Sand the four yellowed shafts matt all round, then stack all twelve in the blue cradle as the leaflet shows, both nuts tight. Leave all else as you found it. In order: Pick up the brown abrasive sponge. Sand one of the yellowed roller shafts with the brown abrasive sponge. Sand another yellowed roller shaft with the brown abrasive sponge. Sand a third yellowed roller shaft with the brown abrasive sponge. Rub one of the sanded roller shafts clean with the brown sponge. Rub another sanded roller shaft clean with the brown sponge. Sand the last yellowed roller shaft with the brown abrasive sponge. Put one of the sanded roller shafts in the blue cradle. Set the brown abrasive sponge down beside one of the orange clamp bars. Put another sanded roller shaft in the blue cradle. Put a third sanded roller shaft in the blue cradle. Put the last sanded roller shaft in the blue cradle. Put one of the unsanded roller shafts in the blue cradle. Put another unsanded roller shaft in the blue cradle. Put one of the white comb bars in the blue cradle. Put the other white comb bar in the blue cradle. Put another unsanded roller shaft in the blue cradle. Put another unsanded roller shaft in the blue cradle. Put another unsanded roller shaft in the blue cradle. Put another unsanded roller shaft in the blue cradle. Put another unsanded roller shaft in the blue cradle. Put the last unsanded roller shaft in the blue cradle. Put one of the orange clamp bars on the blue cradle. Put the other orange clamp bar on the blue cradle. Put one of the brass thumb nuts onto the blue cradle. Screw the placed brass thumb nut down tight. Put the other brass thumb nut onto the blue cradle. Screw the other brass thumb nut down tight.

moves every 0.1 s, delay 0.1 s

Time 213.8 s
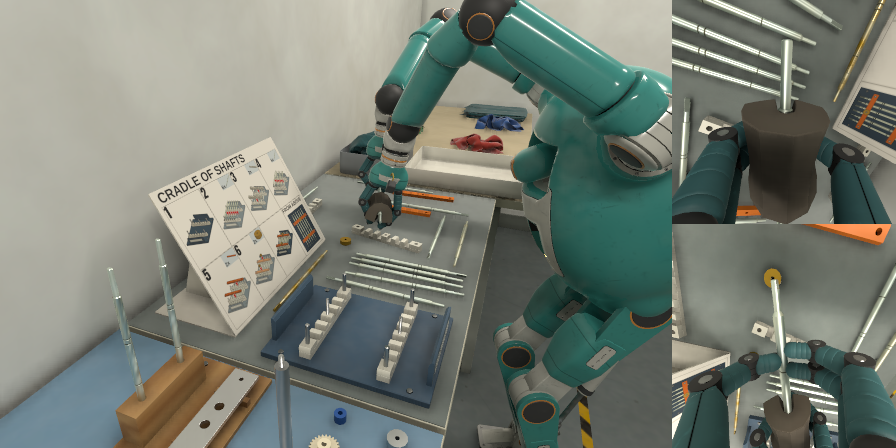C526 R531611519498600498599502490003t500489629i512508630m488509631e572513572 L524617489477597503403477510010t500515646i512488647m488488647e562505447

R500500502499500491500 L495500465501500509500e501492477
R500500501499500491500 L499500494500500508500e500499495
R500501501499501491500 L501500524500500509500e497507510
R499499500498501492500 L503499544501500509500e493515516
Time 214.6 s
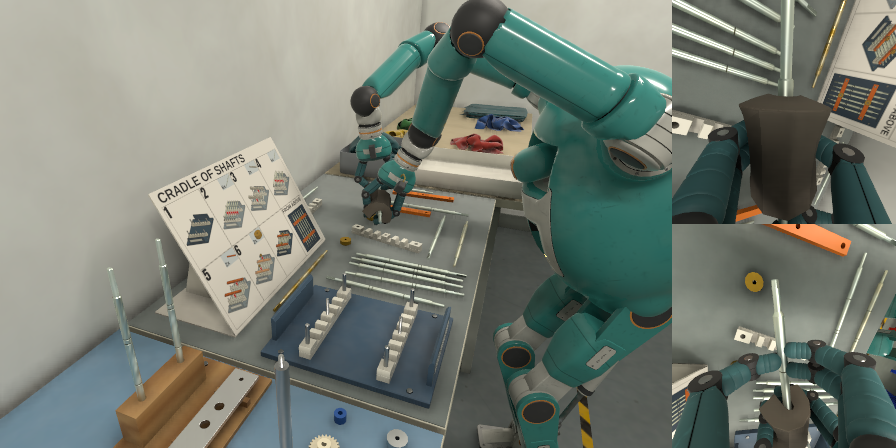C526 R532611520526596496596474490003t500489629i512508630m488509631e567523569 L524617501452588504413452508010t500515646i512488647m488488647e559511448

R500499499498501492500 L497499478501500509500
R500500499499501492500 L495500457501500509500e492499468
R499499500499500492500 L494499449501500509500e487505451
R499500500499500491500 L494500452501500508500e487512448
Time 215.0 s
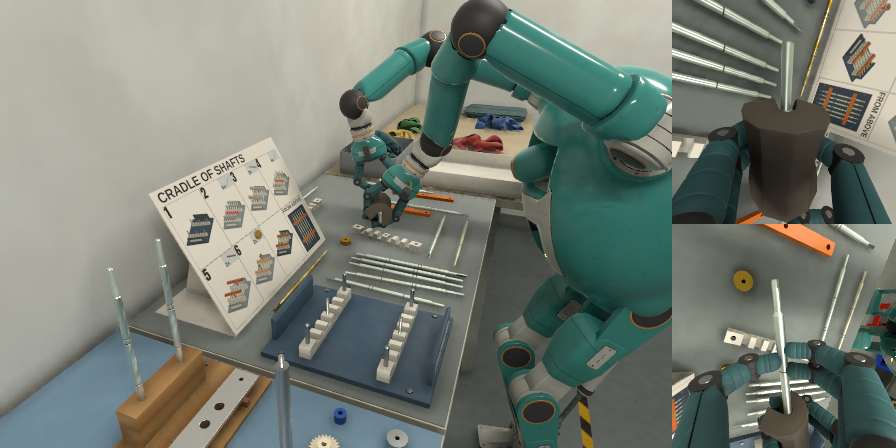C526 R532610519538592494592462490003t500489629i512508630m488509631e564528566 L522615486440580506420440508010t500515646i512488647m488488647e557510436

R500502501499500491500 L496501464501500508500
R500499501499500493500 L498498495501500509500e491520481
R500498501499501493500 L501497525500500508500e491521510
R500501500499501492500 L503499543500500508500e496516539
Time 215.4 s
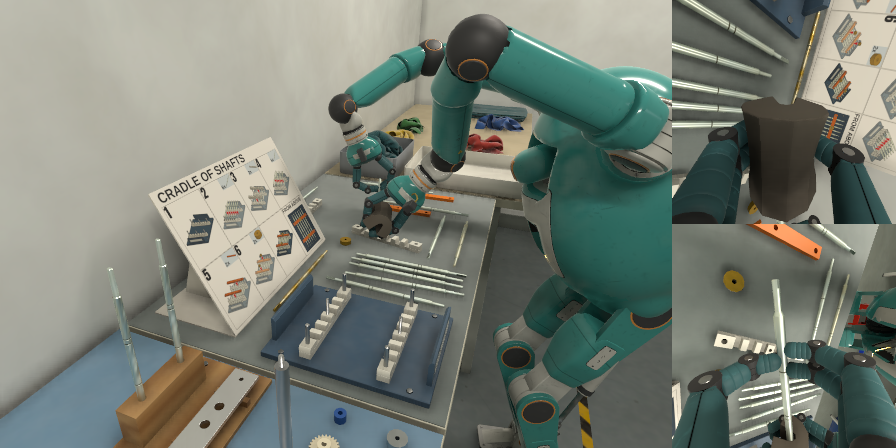C526 R532610520549587493587451490003t500489629i512508630m488509631e562533563 L520615482431572506428431507010t500515646i512488647m488488647e553518428

R500502500499500492500 L505500550501500508500e500513549
R499500500499500493500 L505499548501500508500e503512546
R500500499499500494500 L504500537501500507500e505510538
R500498498 L501499510500500503500e502503512
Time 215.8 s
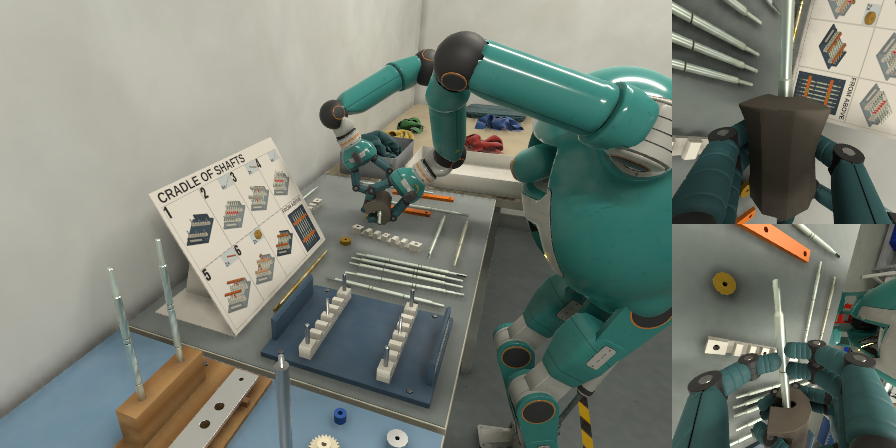C526 R532611520558581492580441491003t500489629i512508630m488509631e560538559 L522615501424564507436423506010t500515646i512488647m488488647e553523447

R500499498499500502500 L499500482500500498500e497497483
R500499499500500504500 L497501463500500496500e495493466
R500499501500500504500 L496501455499500496500e497488460
R499499501500501504500 L495501451499500496500e499489455
